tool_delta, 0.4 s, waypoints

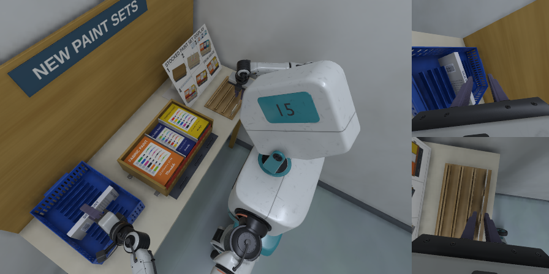R 244 969 866, 13 97 21, 86 0 -51, 22. L -378 865 190, -81 40 43, -26 -90 33, 45. Base. Camera 1057, 5 85 52, 100 -5 0

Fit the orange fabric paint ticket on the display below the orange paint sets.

R523503525500502500500 L500500500 B500500500
